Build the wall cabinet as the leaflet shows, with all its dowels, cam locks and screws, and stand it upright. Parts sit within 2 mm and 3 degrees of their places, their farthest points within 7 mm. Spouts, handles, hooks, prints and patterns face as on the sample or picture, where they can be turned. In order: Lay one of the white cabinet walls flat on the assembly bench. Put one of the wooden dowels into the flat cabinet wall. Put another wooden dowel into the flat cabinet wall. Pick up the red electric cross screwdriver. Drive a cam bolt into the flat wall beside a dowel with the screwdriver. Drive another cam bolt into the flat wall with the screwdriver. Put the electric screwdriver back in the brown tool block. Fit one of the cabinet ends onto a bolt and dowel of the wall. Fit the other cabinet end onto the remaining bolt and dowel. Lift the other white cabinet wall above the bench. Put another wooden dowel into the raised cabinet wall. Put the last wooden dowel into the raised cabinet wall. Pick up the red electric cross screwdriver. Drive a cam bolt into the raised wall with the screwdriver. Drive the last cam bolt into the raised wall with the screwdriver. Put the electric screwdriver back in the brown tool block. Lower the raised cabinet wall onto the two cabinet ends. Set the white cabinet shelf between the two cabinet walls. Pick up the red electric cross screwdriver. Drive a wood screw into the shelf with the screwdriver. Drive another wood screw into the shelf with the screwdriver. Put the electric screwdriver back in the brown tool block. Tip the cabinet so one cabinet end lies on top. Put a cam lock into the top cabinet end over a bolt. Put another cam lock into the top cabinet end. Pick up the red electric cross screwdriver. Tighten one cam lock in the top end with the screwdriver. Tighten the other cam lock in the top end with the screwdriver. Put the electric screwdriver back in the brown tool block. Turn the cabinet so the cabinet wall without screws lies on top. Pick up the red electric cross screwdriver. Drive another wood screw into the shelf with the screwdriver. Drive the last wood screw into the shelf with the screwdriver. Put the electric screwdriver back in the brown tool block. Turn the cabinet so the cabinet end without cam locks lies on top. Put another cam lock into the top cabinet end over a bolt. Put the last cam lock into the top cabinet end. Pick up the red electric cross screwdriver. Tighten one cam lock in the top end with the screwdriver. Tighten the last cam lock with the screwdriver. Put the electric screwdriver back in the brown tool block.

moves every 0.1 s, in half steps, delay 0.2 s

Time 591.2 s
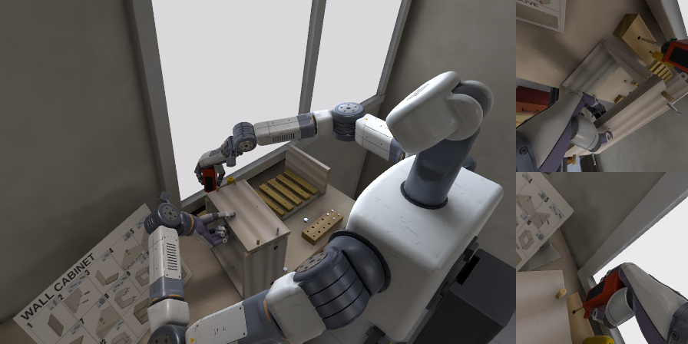C539 R467701476494600499401494516036t514518624i521568626m504569625r487560621l472563609e575640482 L489695429589499545500400498027t515474625i523433625m507432626r490460566l479461559e469680327

R500506500
R502504499
R502504499
hold
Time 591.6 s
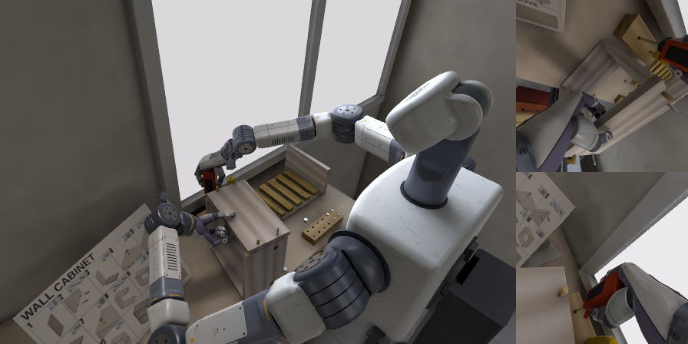C539 R467703476494600499401494516036t514518624i521568626m504569625r487560621l472563609e575641482 L489695429589499545500400498027t515474625i523433625m507432626r490460566l479461559e469680327

hold
R500498500
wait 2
R500502500
R500508500
R502514499
